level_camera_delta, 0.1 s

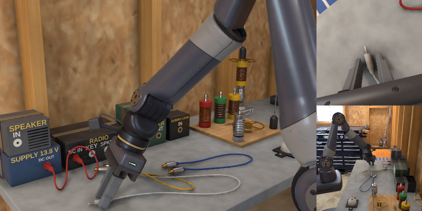R -115 381 668, -45 88 -15, -32 0 95, 26. Camera 1256, 0 26 97, 100 0 0

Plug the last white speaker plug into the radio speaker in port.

R500501500500499500474
